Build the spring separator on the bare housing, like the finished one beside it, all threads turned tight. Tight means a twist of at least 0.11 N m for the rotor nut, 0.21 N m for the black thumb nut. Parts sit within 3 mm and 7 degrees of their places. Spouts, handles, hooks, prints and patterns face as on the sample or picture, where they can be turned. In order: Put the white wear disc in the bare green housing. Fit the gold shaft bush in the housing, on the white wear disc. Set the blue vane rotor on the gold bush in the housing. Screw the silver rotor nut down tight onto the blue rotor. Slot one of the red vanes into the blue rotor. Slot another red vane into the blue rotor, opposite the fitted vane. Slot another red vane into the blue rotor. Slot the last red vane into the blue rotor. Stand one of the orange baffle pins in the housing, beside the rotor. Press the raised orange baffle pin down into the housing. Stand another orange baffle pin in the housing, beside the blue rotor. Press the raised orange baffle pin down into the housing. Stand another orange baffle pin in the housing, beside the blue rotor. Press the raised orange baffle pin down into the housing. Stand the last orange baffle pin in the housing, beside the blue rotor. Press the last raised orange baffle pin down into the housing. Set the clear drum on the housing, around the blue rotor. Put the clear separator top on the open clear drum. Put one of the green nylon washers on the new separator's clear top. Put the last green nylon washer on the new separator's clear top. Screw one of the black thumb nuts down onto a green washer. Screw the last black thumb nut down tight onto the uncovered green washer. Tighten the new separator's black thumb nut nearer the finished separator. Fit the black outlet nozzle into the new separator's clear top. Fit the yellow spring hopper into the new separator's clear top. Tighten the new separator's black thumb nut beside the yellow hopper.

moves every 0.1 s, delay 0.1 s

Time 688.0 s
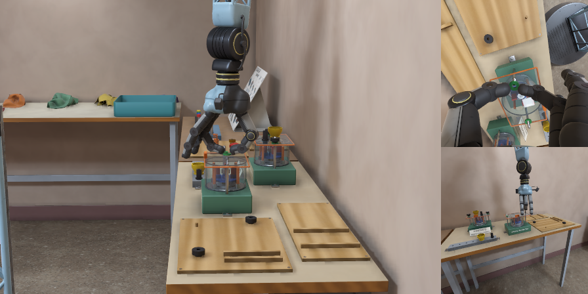C511 R506582642500600499405501530013t500480658i530600673m500516661r470599673e505398656

R500507501
R500511499
R500514499
R500511500m500495498
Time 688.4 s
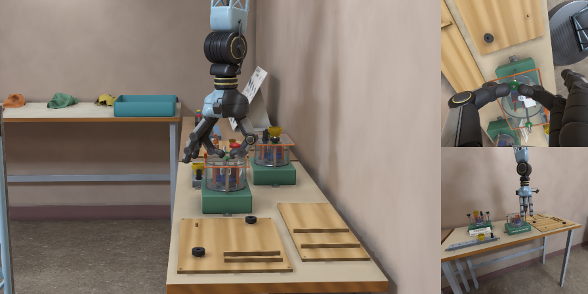C511 R506586642502600499405502530012t500481658i530600673m500516660r470599673e506402659

R501506501
R500502500
hold
hold
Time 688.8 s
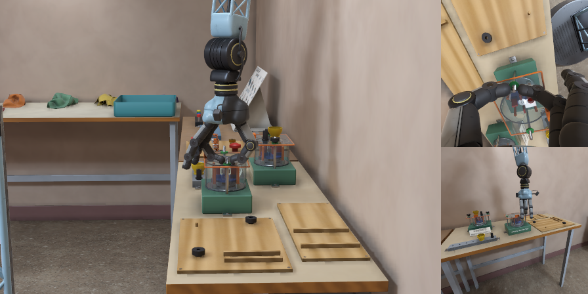C511 R506589642502600499405502530012t500481658i530600673m500516660r470599673e506404659

hold
Rt500501499m500498499
Rt500499500m500500501
Rm500501500
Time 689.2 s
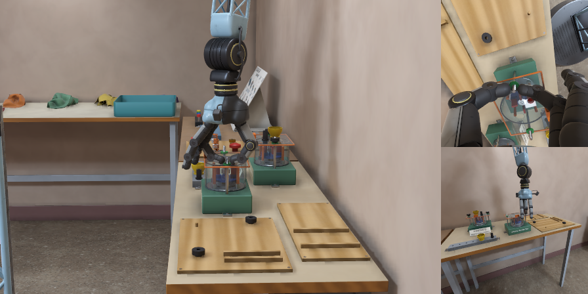C511 R506589642502600499405502530012t500481658i530600673m500516660r470599673e506404659

Rt500499500
Rt500497500i500510494m500504500r500510494
Rt500498500i500517490m500503500r500514492
Ri500518489r500514491
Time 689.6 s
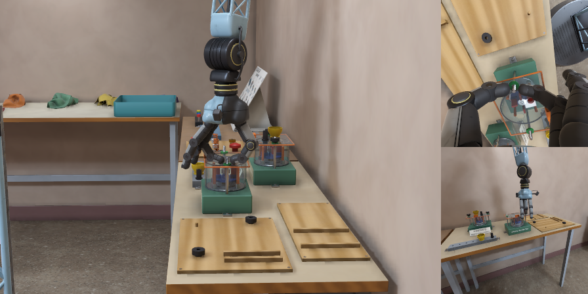C511 R506588642502600499405502530017t500478658i530609668m500519661r470608669e506404659

Ri500514490r500514490
Ri500508493r500512492
Ri500505496
Ri500503497r500504497
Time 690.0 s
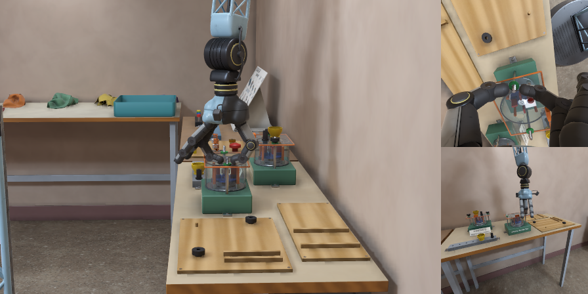C511 R506588642502600499405502530018t500478658i530624658m500519661r470624658e506404659

hold
hold
R500485499
R501472496i500501500
R505468490
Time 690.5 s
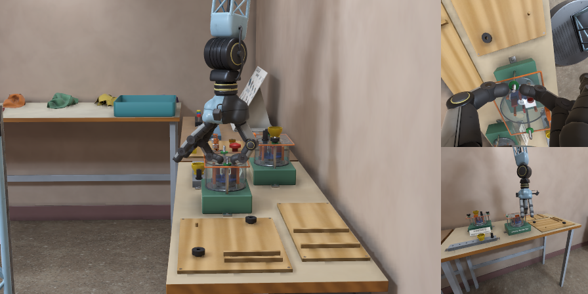C511 R506585642502600499405502530018t500478658i530624657m500519661r470624657e505398658

R507475484
R507486488
R504495495
hold
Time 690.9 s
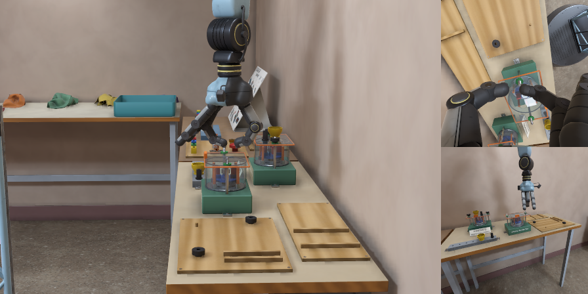C511 R508576637502600499405502530018t500478658i530625657m500519661r470624657e503391649

R500499501
hold
R500500499
hold
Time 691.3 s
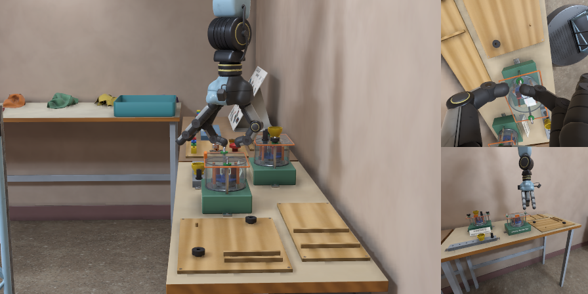C511 R508576637502600499405502530018t500478658i530625657m500519661r470624657e503391649

hold
hold
R500500499
hold
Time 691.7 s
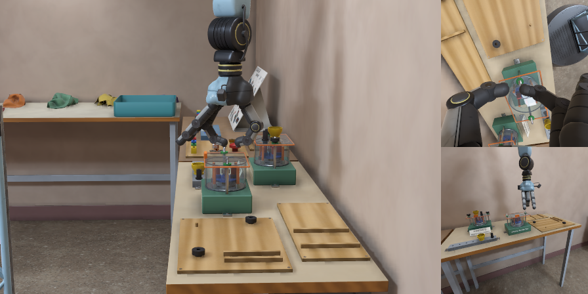C511 R509576637502600499405502530018t500478658i530625657m500519661r470624657e503391649

hold
Rt500498503m500503502
Rt500483515m500518513
Rt500459521m500543520
Rt500443516m500557515
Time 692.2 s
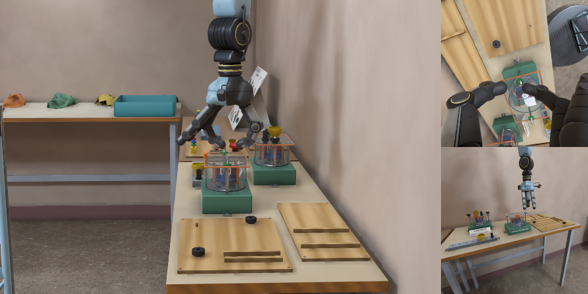C511 R509576637502600499405502530054t500462672i530625657m500539675r470624657e503391648

Rt500450505m500550504
Rt500466497m500530497
Rt500482495
Rt500492497
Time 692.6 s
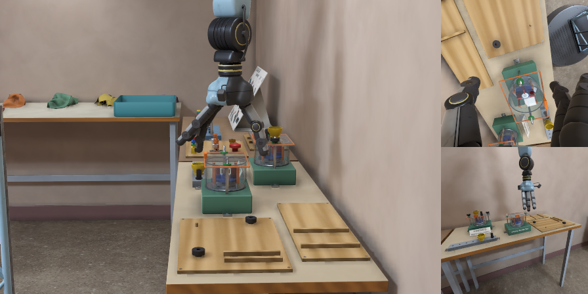C511 R509576637502600499405502530152t500411677i530625657m500589679r470624657e503391648

hold
R500499499t500502500m500497500
R502498497t500506500m500493500
R503499493500499500500t500509500m500491500
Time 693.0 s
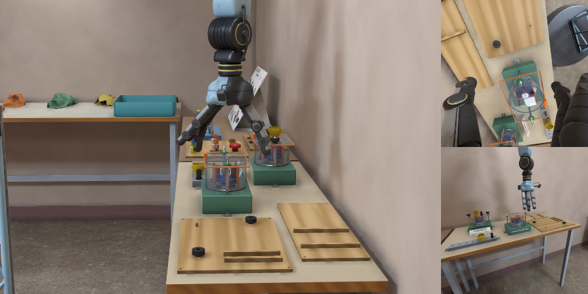C511 R509576636502600499405502530151t500411677i530625657m500586679r470624657e503391648

R505502490500498500500t500510499m500490499
R506505487500497500500t500509499m500490499
R508508486500496500500t500508499m500490499
R508510484500495501500t500506500m500490500
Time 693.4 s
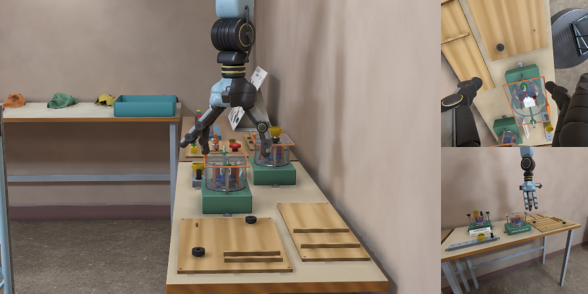C511 R511577631502600499404502526126t500423676i530625657m500572678r470624657e503392641

R509513482500495501500t500506500m500490500
R509514480500495500500t500507500m500489500
R510516481500494500500t500508499m500489500
R510517481500494500500t500508499m500489500
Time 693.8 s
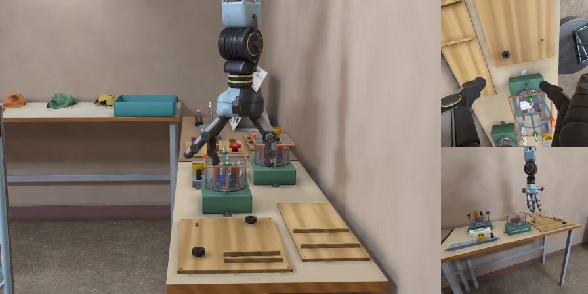C511 R515583624501600499402501518105t500431676i530625657m500559678r470624657e504398629

R509519482501494500500t500508500m500489500
R508521484501494500500t500508500m500489500
R507522487500494500500t500509500m500489500
R506523489500495500500t500510500m500489500
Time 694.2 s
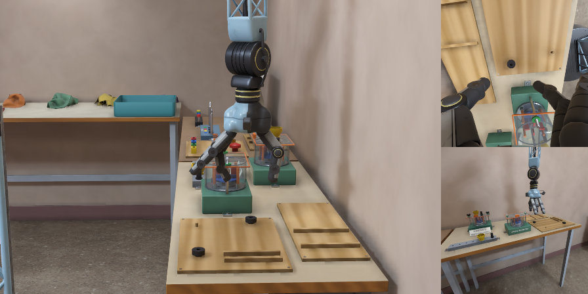C511 R519592616500600500400500510083t500440676i530625657m500546678r470624657e503407615

R505523492500495500500t500510500m500488500
R503523492500495500500t500509500m500488500
R502521496500495500500t500510500m500490500
R502518498500496500500t500511500m500496500
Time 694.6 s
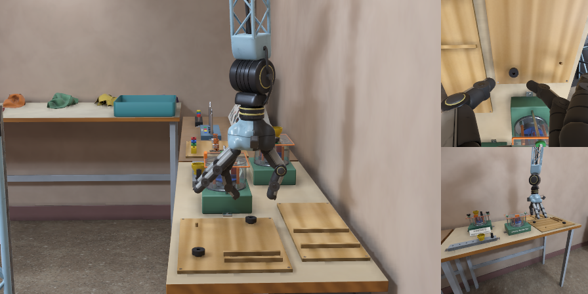C511 R520601614500600500400500502058t500451676i530625657m500532678r470624657e503417609

R501515499500497500500t500511500m500497500
R500512499500498500500t500512500
R500510500t500512500
R500506500t500506499i500499501m500489498r500498502
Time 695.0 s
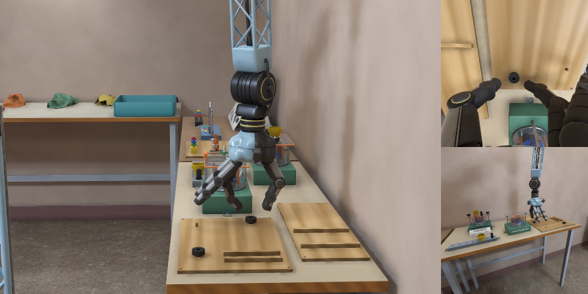C511 R520607613499600500400499499042t500464676i530625657m500529678r470624657e503423608

R500503500t500501500i500500499m500499500r500500499
Rt500502500
Rm500505501r500501499
Rt500503500i500505496r500503497
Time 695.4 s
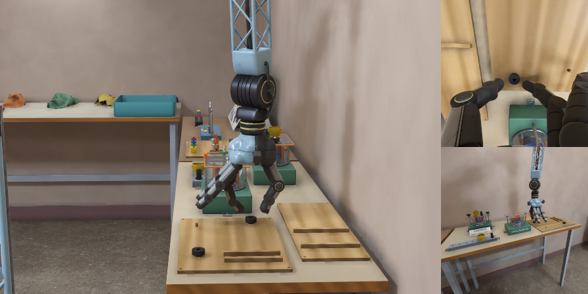C511 R520608613500600500400500499037t500467676i530620661m500528678r470621661e504423608

Ri500505496r500503497
Rt500501500r500505496
Ri500502498
R500499501r500504496
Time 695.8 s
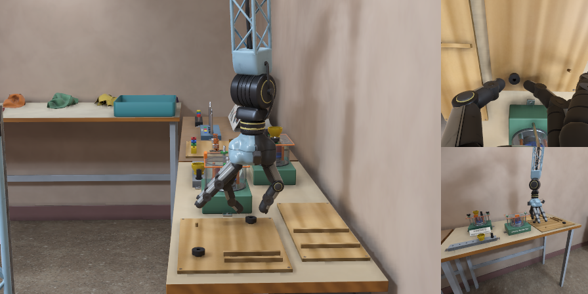C511 R520608613500600500400500499037t500469676i530624657m500529678r470624658e504423608

Rr500501499
hold
hold
R499507500500496500500
R499514500500493500500
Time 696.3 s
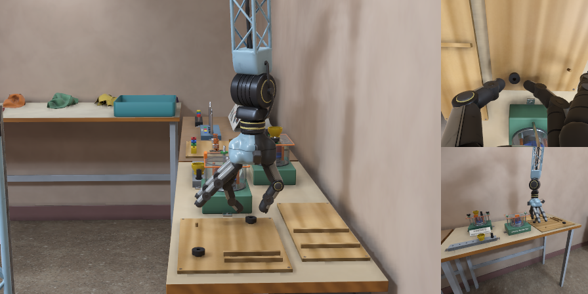C511 R520608613500600500400500499037t500469676i530625657m500529678r470625657e504424609

R499516500
R500512500
R500507500
hold
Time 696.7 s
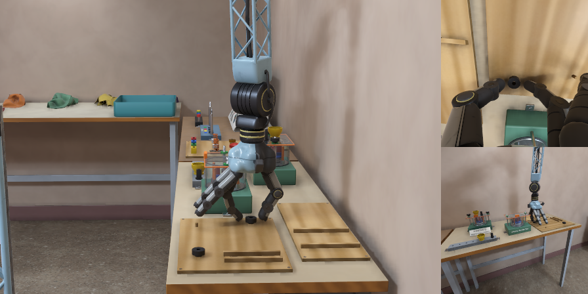C511 R520613614499600500400499493037t500469676i530625657m500529678r470625657e504429609

hold
hold
Rt500503500m500497500
Rt500504500m500495500
Rt500504500
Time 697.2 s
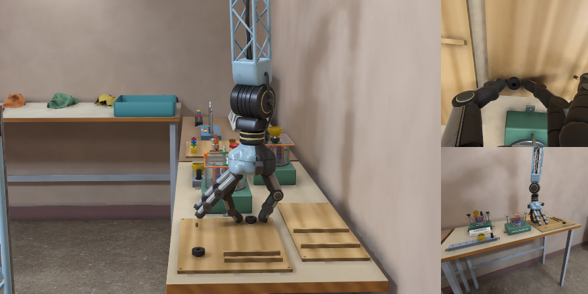C511 R520614613500600500400500493034t500470676i530625657m500528678r470625657e504429609

Rt500504500m500495500
Rt500501500m500499500
Rt500503499i500497502m500495498r500497502
Rt500506498i500493506m500490497r500493506
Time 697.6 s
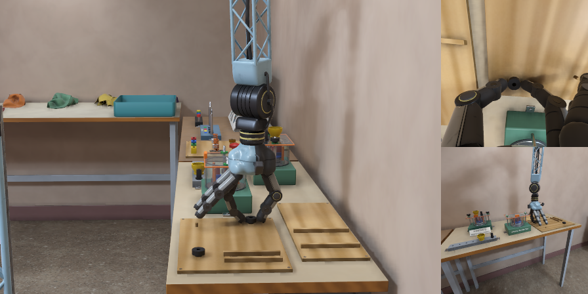C511 R520614613500600500400500493026t500474676i530624657m500523678r470625657e504429609

Rt500502501i500501499m500499501r500501499
Rt500501500i500502498m500499500r500502498
Rt500504499i500498501m500494498r500498502
Rt500506498i500492506m500489496r500492506
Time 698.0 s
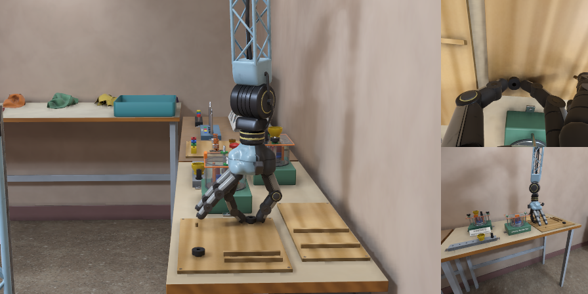C511 R520614613500600500400500493024t500475676i530623658m500522678r470623658e504429609

hold
R500496500t500507498i500492506m500490497r500492506
R500489500i500492505r500492505
R500479501t500508498i500492505r500492505
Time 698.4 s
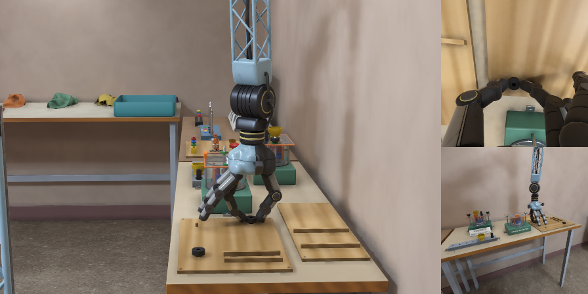C511 R520613613500600500400500493021t500475675i530613665m500520677r470614666e504427609

R499468502i500492505r500492505
R498456506t500507498i500493504r500492505
R497447511i500493504r500492505
R494445521t500506498i500493504r500491504
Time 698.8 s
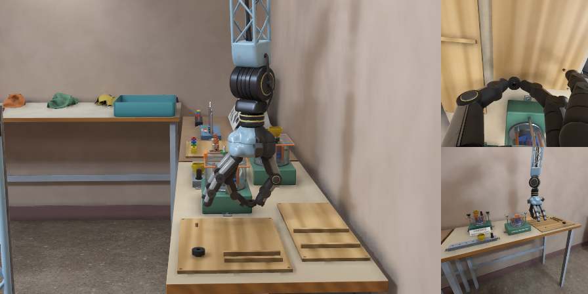C511 R520598615500600500400500493021t500476675i530604671m500521677r470603672e503410611

R491448531500501501500i500494503m500491497r500493503
R489458541i500494503r500495502
R488470547t500505498
R487481550500501501500
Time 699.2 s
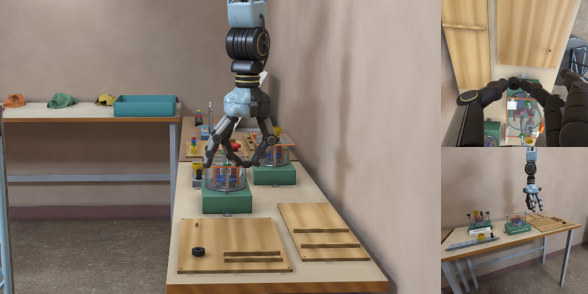C511 R517578629500600500400500494021t500476675i530596675m500521677r470595676e501392627

R488490550
R488495548t500507498m500490497
R486498550
R486499555500500500500m500489496
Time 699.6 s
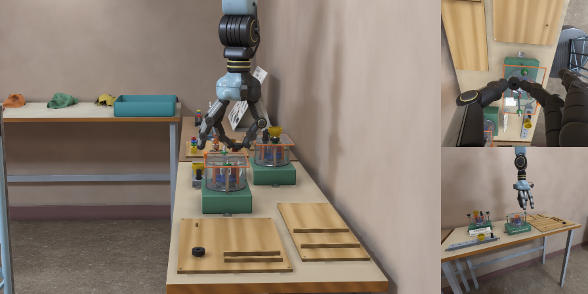C511 R512574649499600500400499495021t500476675i530595676m500520677r470595676e502388653

R486500557
R486502556499501500500
R488505546
R492509531
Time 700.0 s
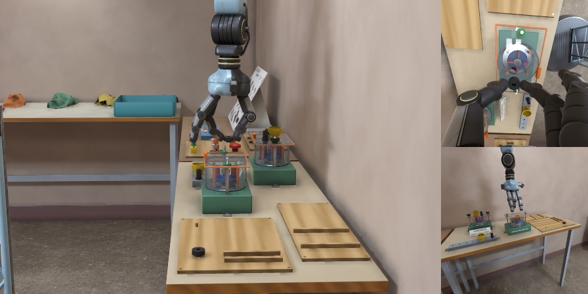C511 R506574672499600499400499496021t500476675i530595676m500520677r470595676e497389679

R497509516
hold
hold
hold
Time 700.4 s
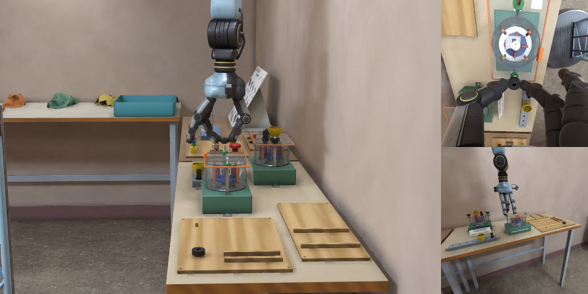C511 R505577679499600499400499496021t500476675i530595676m500520677r470595676e497392684

R499500500
R499502500e500502503
R499504500500500499500e499505508
R500506500e499506509
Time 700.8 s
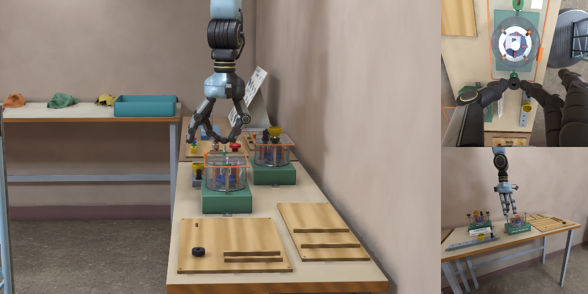C511 R504577679500600499400499496021t500476675i530595676m500520677r470595676e497392685

R500506500
R500507500
R500507500
R500506500
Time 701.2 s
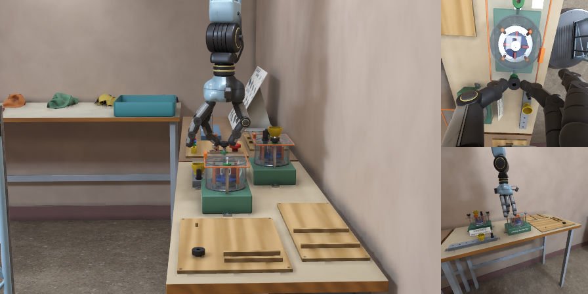C511 R504580679500600499400500496021t500476675i530595676m500520677r470595676e497396688

R500504500
hold
R500501500
hold
